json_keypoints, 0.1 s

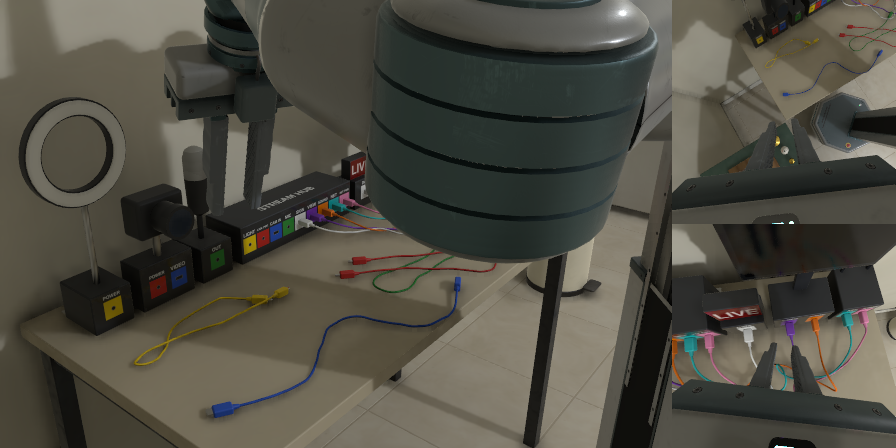R 241 -757 855, 21 -32 -93, -84 -55 0, 27. L 507 193 1161, 16 -30 -94, -89 -46 0, 28. Base. Camera 397 848 1425, 1 -91 -41, -100 -1 0
{"right": {"points": [215.9, -719.6, 966.4, 260.5, -744.5, 855.3, 221.4, -770.2, 855.2]}, "left": {"points": [488.2, 228.9, 1274.2, 485.3, 181.5, 1161.4, 528.3, 203.7, 1161.4]}, "base": [0.0, 0.0, 0.000]}

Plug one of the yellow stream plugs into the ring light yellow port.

{"right": {"points": [263.6, -646.7, 965.2, 303.1, -680.3, 854.4, 259.5, -697.5, 854.0]}, "left": {"points": [487.9, 229.5, 1274.2, 485.1, 181.8, 1161.5, 528.1, 204.0, 1161.5]}, "base": [0.1, -0.2, 0.000]}
